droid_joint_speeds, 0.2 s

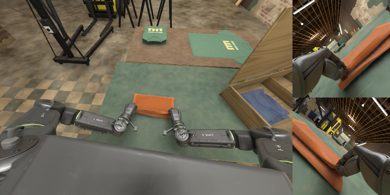R joints 44 46 -110 119 -43 -76 110, 402 -110 35, 53 9 -84, 83 14 54, 0, tips 12 31 104, 18 42 105, 4 42 105, -11 39 102, -23 41 92. L joints 44 48 -110 120 -44 -74 111, 402 122 35, 53 -10 -84, -83 15 -54, 0, tips 12 -28 104, 18 -41 105, 3 -42 107, -11 -39 102, -24 -41 92. Torso joints 762. Base. Head 8 58. Camera 121 10 638, 52 7 -85, 14 -99 0

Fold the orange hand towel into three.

[0.00, 0.00, 0.00, 0.00, 0.00, 0.00, 0.00, 0.87, -0.025, -0.215, 0.095, 0.011, 0.151, 0.040, -0.004, 0.112, 0.021, -0.005, 0.065, 0.001, 0.003, 0.069, -0.004, 0.00, 0.00, 0.00, 0.00, 0.00, 0.00, 0.00, 0.88, -0.025, 0.214, 0.100, 0.015, -0.167, 0.056, -0.001, -0.127, 0.035, -0.001, -0.059, 0.001, 0.004, -0.078, -0.004, 0.000, 0.000, 0.000, 0.00, 0.00, 0.00]
